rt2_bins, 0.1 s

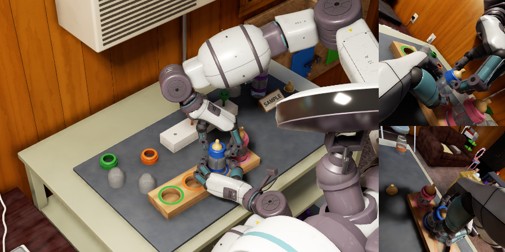R 634 -200 128, 0 -1 -100, -82 -58 1, 42, tips 22 25 153, 30 87 154, 6 88 154. L 626 -192 74, 79 -57 -22, -58 -81 0, 45, tips 21 -25 153, 30 -90 155, 6 -91 154. Base. Camera -217 691 1269, 56 -51 -66, -67 -74 1

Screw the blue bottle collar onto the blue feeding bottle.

0 127 128 128 128 128 87 197 128 128 128 128 128 128 128 128 128 128 128 128 128 128 128 191 128 128 128 128 128 128 128 128 128 128 128 128
